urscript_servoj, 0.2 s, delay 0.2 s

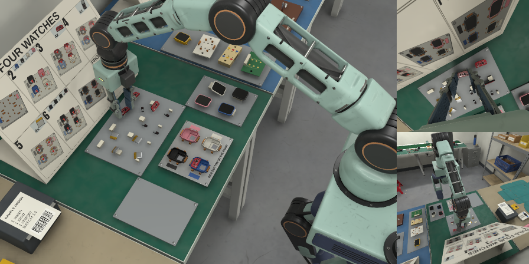R joints 5 61 6 64 -7 55 17, 669 -26 37, 1 0 -100, -27 -96 0, 31. Torso joints 367. Base. Camera 114 636 1114, 26 -51 -82, -90 -44 0
servoj([0.0951, 1.0590, 0.1055, 1.1235, -0.1148, 0.9562, 0.2994])
rq_move(197)
set_torso([0.367])
set_base([0.000, 0.000, 0.0000])

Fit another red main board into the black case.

servoj([0.0946, 0.9287, 0.1169, 1.3158, -0.1222, 0.8932, 0.2762])
rq_move(205)
set_base([0.000, 0.000, -0.0001])
